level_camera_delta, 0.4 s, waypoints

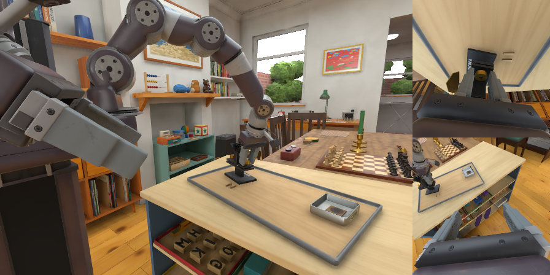R -92 49 221, 73 62 30, 36 3 -93, 94. L 150 229 728, -16 93 34, -91 -1 -41, 34. Base. Camera 326, -1 18 98, 100 3 0

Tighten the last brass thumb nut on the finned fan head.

R500500500500500500500 L500500500500500499495 B500500500
